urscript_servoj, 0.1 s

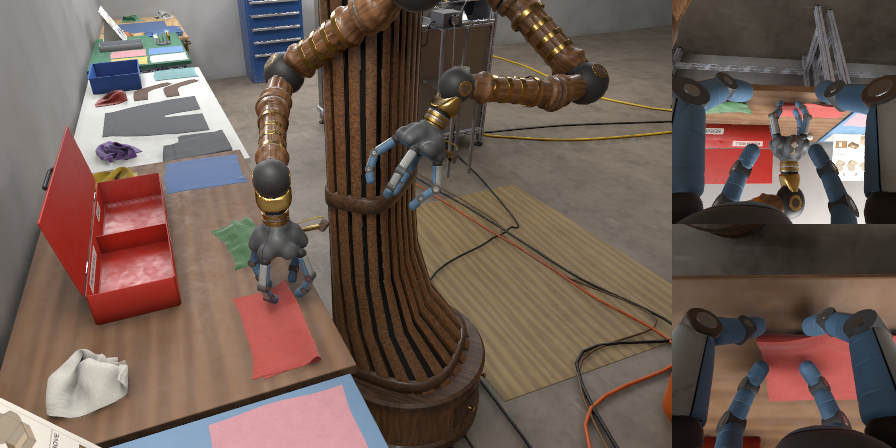R joints 13 -62 53 120 46 -77 29, -119 -544 874, 0 0 -100, 3 -100 0, 64, tips 0 -42 179, 42 0 178, 0 42 179, -41 0 178. L joints -8 52 -105 125 48 -66 -39, 57 -294 1049, -36 -45 -82, 91 1 -41, 100, tips 0 60 179, 60 0 179, 0 -59 179, -59 0 179. Torso joints 532. Base. Camera 443 -1317 1599, -41 76 -51, 89 45 -3
servoj([0.2322, -1.0740, 0.9330, 2.0914, 0.8059, -1.3475, 0.5140]) # right
rq_move(172) # right
set_thumb([0.000, -0.042, 0.179]) # right
set_index([0.042, 0.000, 0.178]) # right
set_middle([0.000, 0.042, 0.179]) # right
set_ring([-0.041, 0.000, 0.178]) # right
servoj([-0.1381, 0.9162, -1.8253, 2.1811, 0.8298, -1.1458, -0.6785]) # left
rq_move(125) # left
set_thumb([0.000, 0.060, 0.179]) # left
set_index([0.060, 0.000, 0.179]) # left
set_middle([0.000, -0.059, 0.179]) # left
set_ring([-0.059, 0.000, 0.179]) # left
set_torso([0.532])
set_base([0.000, 0.000, 0.0000])

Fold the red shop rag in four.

servoj([0.2330, -1.0716, 0.9288, 2.0872, 0.8020, -1.3436, 0.5128]) # right
set_thumb([0.000, -0.041, 0.179]) # right
set_index([0.042, 0.000, 0.179]) # right
set_middle([0.000, -0.060, 0.179]) # left
set_ring([-0.060, 0.000, 0.179]) # left
set_base([0.000, 0.000, 0.0001])
